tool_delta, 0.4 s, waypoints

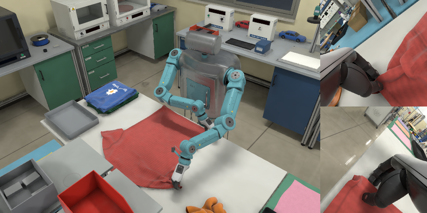R 272 1188 1244, 0 100 0, 72 0 -70, 28, tips 15 25 124, 21 68 125, 4 68 126. L 38 1180 863, -2 100 -4, 44 5 90, 0, tips 15 -34 124, 21 -50 126, 5 -49 126. Base. Camera 1204, -3 60 80, 100 4 0

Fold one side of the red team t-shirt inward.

R500499505500500500491t500504501i500495500m500494500 L500499501500500500499t504468485i497521490m500513493 B500500500
